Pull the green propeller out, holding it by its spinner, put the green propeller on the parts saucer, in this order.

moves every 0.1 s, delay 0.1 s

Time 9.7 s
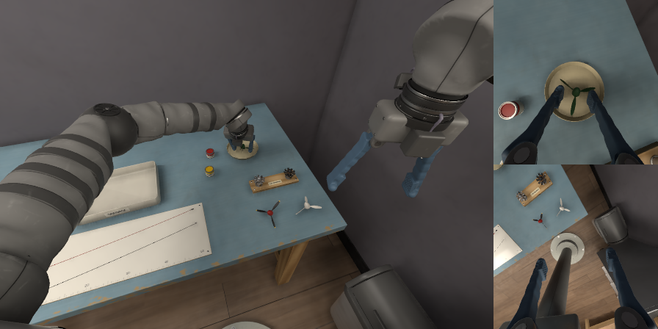C547 R555583309500600500599500490124e632536280 L494651412507590543599501483050e432565330

L499491496
L499481491
L498465485
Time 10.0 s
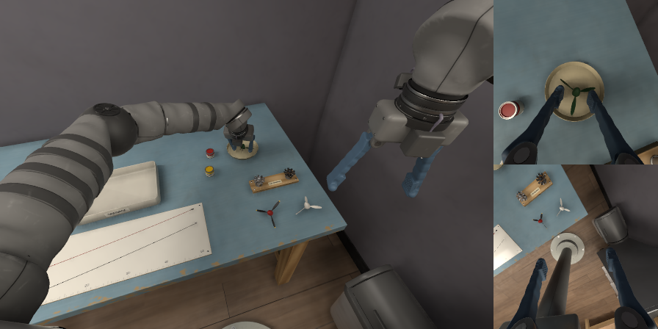C547 R555583309500600500599500490124e632536280 L493650412507590543599501483050e431563330

L497454481
L496444480
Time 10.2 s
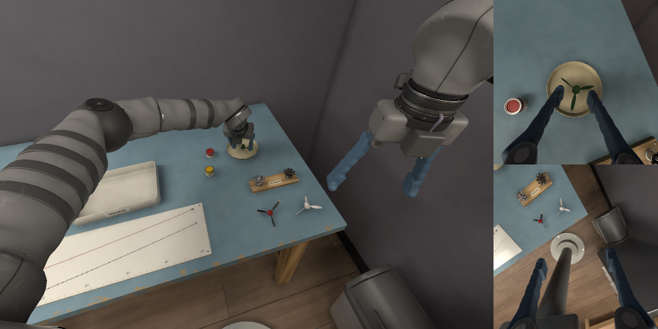C547 R555583309500600500599500490124e632536280 L493645409507590544599501483050e427559330

L496441480e477462497
L498447484
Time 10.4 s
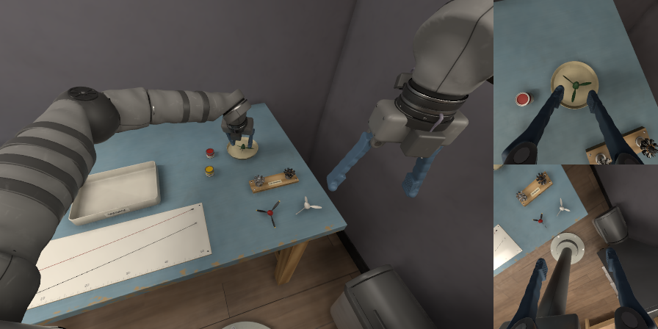C547 R555583309500600500599500490124e632536280 L493636406507589544599501483050e423552329

L498457488
L499473493
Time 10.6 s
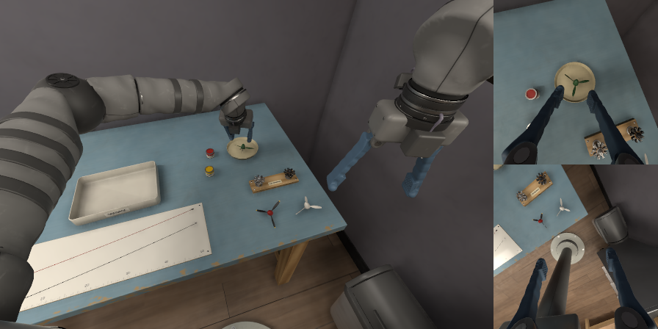C547 R555583309500600500599500490124e632536280 L492626403507590544599501483050e421548329

hold
hold
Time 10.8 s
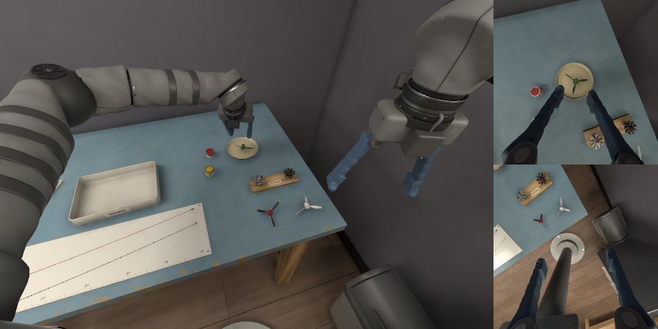C547 R555583309500600500599500490124e632536280 L492623402507590544599501483050e420546329

hold
hold
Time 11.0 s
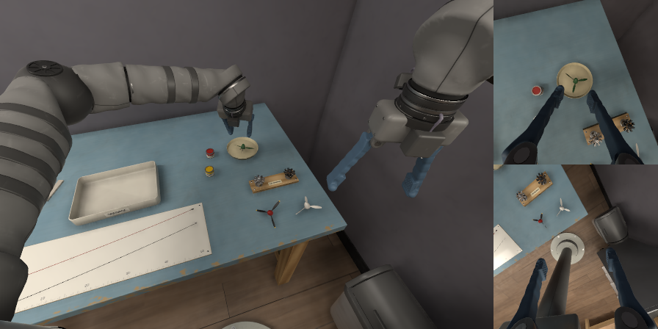C547 R555583309500600500599500490124e632536280 L492623402507590543599501483050e420546329

hold
hold
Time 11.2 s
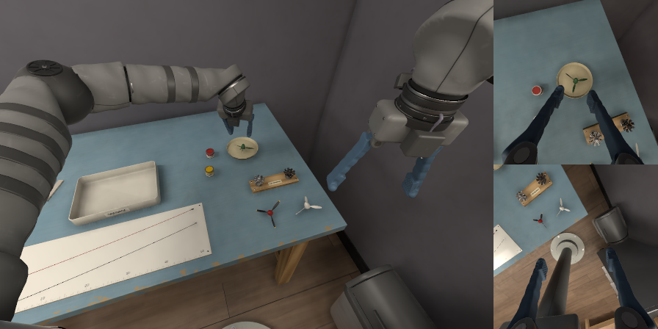C547 R555583309500600500599500490124e632536280 L492623402507590543599501483050e420546329

hold
hold
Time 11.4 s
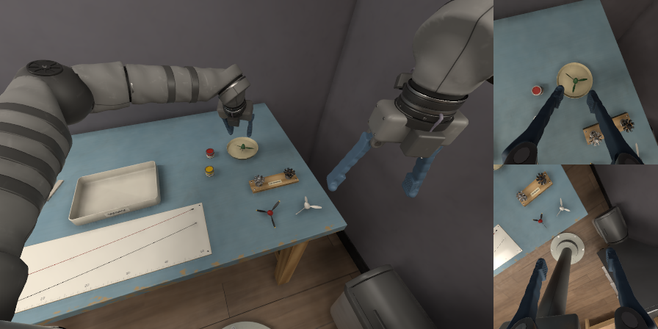C547 R555583309500600500599500490124e632536280 L492623402507590543599501483050e420546329

hold
hold
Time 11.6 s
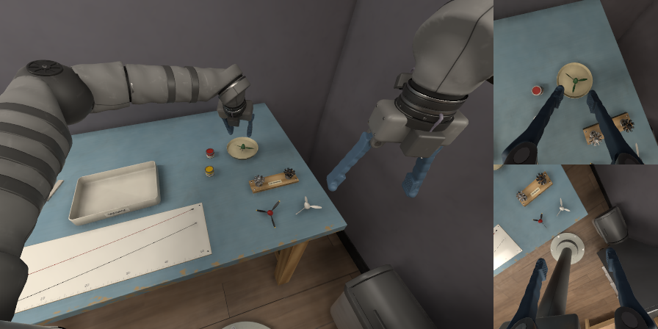C547 R555583309500600500599500490124e632536280 L492623402507590543599501483050e420546329

hold
hold
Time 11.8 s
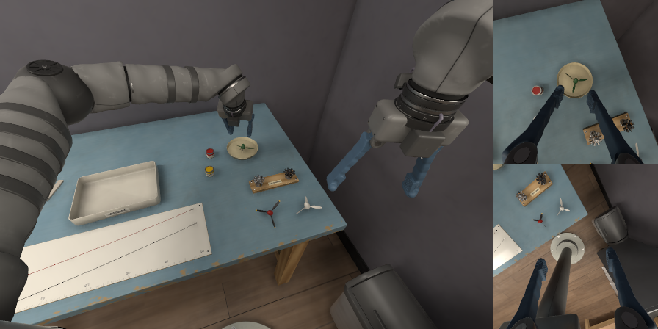C547 R555583309500600500599500490124e632536280 L492623402507590543599501483050e420546329

done
